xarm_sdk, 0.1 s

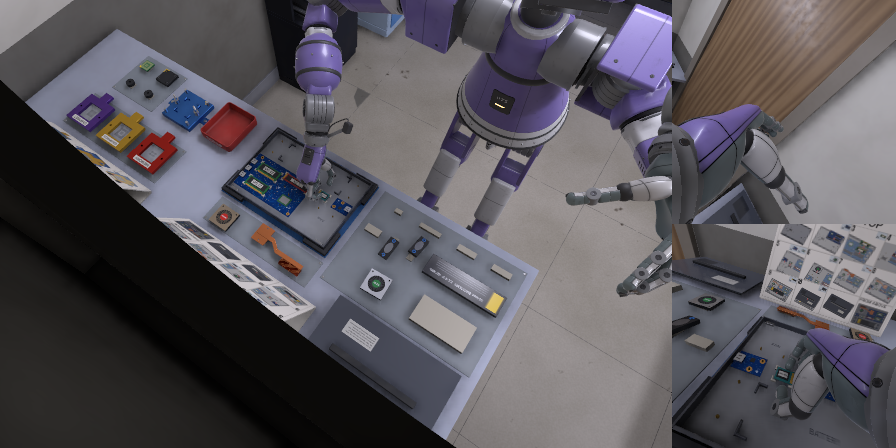R 375 -280 20, -4 34 -94, 100 -1 -4, 17, tips 17 25 107, 17 69 108, 7 44 68, -10 41 60. L 486 247 576, 79 -56 -24, -56 -82 5, 96, tips 15 12 123, 21 -106 124, 4 -106 125, -13 -107 122. Base. Camera 848 133 1089, -35 -28 -90, -58 81 -3
right.set_servo_cartesian([374.6, -279.8, 20.1, -177.5, -19.9, 88.8])
right.set_gripper_position(148)
right.move_thumb(16.7, 24.6, 107.0)
right.move_index(16.9, 68.6, 108.3)
right.move_middle(6.6, 44.1, 68.0)
right.move_ring(-9.8, 41.5, 60.0)
left.set_servo_cartesian([486.5, 246.8, 576.2, 169.4, -75.7, -24.0])
left.set_gripper_position(850)
left.move_thumb(15.1, 12.0, 123.1)
left.move_index(21.1, -105.7, 124.2)
left.move_middle(4.0, -106.2, 125.3)
left.move_ring(-12.6, -106.9, 121.5)
base.move(0.0, 0.0, 0.0)

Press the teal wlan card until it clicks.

right.set_servo_cartesian([362.9, -276.5, 17.3, -175.1, -20.0, 88.4])
right.set_gripper_position(154)
right.move_thumb(17.1, 25.0, 107.0)
right.move_index(16.8, 69.1, 108.2)
right.move_middle(6.6, 43.6, 73.5)
right.move_ring(-9.8, 40.4, 64.9)
left.set_servo_cartesian([486.4, 246.7, 576.4, 169.3, -75.6, -24.0])
base.move(0.1, 0.0, 0.0)
